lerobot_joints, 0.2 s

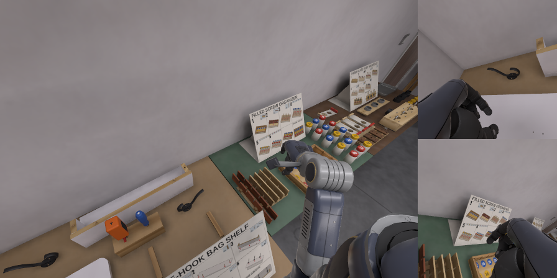R joints 53 6 -27 129 6 -82 -2, 426 -344 1218, 25 -9 -96, 91 -33 27, 42, tips 15 8 125, 15 86 126, 6 44 74, -10 40 66, -21 39 59. L joints 76 -32 5 122 27 -52 -33, 187 431 1046, 10 7 -99, -57 -82 -11, 7, tips 15 -31 124, 16 -63 126, 6 -43 75, -10 -40 67, -22 -39 60. Torso joints 843. Base. Camera 111 -17 1706, 69 -14 -71, -20 -98 0
{"right_j1.pos": 52.5, "right_j2.pos": 6.0, "right_j3.pos": -27.4, "right_j4.pos": 129.5, "right_j5.pos": 6.1, "right_j6.pos": -82.3, "right_j7.pos": -1.7, "right_grip.pos": 43, "right_thumb_x.pos": 14.9, "right_thumb_y.pos": 8.0, "right_thumb_z.pos": 124.6, "right_index_x.pos": 15.1, "right_index_y.pos": 85.6, "right_index_z.pos": 125.8, "right_middle_x.pos": 6.0, "right_middle_y.pos": 43.5, "right_middle_z.pos": 74.3, "right_ring_x.pos": -9.6, "right_ring_y.pos": 40.0, "right_ring_z.pos": 66.4, "right_little_x.pos": -21.3, "right_little_y.pos": 39.1, "right_little_z.pos": 59.1, "left_j1.pos": 76.2, "left_j2.pos": -32.2, "left_j3.pos": 5.2, "left_j4.pos": 121.8, "left_j5.pos": 27.0, "left_j6.pos": -52.5, "left_j7.pos": -33.3, "left_grip.pos": 7, "left_thumb_x.pos": 15.0, "left_thumb_y.pos": -31.1, "left_thumb_z.pos": 124.0, "left_index_x.pos": 15.5, "left_index_y.pos": -62.8, "left_index_z.pos": 125.6, "left_middle_x.pos": 6.4, "left_middle_y.pos": -43.3, "left_middle_z.pos": 74.7, "left_ring_x.pos": -10.2, "left_ring_y.pos": -40.4, "left_ring_z.pos": 66.6, "left_little_x.pos": -21.7, "left_little_y.pos": -39.2, "left_little_z.pos": 59.6, "t1.pos": 842.7, "forward.pos": 0.0, "left.pos": 0.0, "turn_left.pos": 0.0}

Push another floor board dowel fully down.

{"right_j1.pos": 52.5, "right_j2.pos": 5.8, "right_j3.pos": -27.4, "right_j4.pos": 129.4, "right_j5.pos": 6.0, "right_j6.pos": -82.1, "right_j7.pos": -1.8, "right_grip.pos": 43, "right_thumb_x.pos": 15.0, "right_thumb_y.pos": 8.6, "right_thumb_z.pos": 124.5, "right_index_x.pos": 15.1, "right_index_y.pos": 85.7, "right_index_z.pos": 125.8, "right_middle_x.pos": 6.0, "right_middle_y.pos": 43.5, "right_middle_z.pos": 73.6, "right_ring_x.pos": -9.8, "right_ring_y.pos": 39.9, "right_ring_z.pos": 65.9, "right_little_x.pos": -21.4, "right_little_y.pos": 39.1, "right_little_z.pos": 59.7, "left_j1.pos": 77.9, "left_j2.pos": -30.4, "left_j3.pos": 10.9, "left_j4.pos": 115.5, "left_j5.pos": 30.0, "left_j6.pos": -50.3, "left_j7.pos": -35.8, "left_grip.pos": 7, "left_thumb_x.pos": 15.2, "left_thumb_y.pos": -31.0, "left_thumb_z.pos": 124.0, "left_index_x.pos": 15.5, "left_index_y.pos": -62.7, "left_index_z.pos": 125.6, "left_middle_x.pos": 6.4, "left_middle_y.pos": -43.4, "left_middle_z.pos": 74.5, "left_ring_x.pos": -10.3, "left_ring_y.pos": -40.6, "left_ring_z.pos": 66.4, "left_little_x.pos": -20.9, "left_little_y.pos": -39.3, "left_little_z.pos": 58.9, "t1.pos": 843.4, "forward.pos": -0.1, "left.pos": 0.0, "turn_left.pos": 0.0}
